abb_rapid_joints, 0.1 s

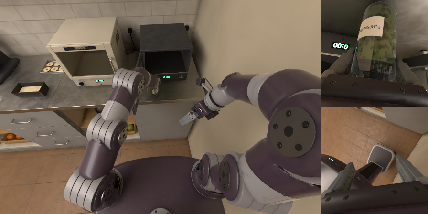R joints 16 -13 8 137 31 53 111, 284 -155 291, 9 41 -91, 55 -78 -29, 94. L joints -23 62 0 77 88 -17 -70, 678 -2 113, 70 2 -72, -2 100 0, 87. Torso joints 812. Camera 15 -7 777, 56 -5 -83, -8 -100 0
T_ROB_R: MoveAbsJ [15.7,-13.2,8.1,137.4,31.3,53.3,111.3], vmax, fine, tool0;
T_ROB_R: g_MoveTo 94.0;
T_ROB_L: MoveAbsJ [-22.9,61.6,0.1,77.3,87.8,-16.9,-70.0], vmax, fine, tool0;
T_ROB_L: g_MoveTo 87.1;
Set_torso [812.4];

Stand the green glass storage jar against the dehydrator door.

T_ROB_R: MoveAbsJ [15.8,-13.3,8.1,137.4,31.3,53.3,111.2], vmax, fine, tool0;
T_ROB_L: MoveAbsJ [-22.8,61.5,0.4,77.1,86.9,-16.8,-69.2], vmax, fine, tool0;
T_ROB_L: g_MoveTo 70.0;
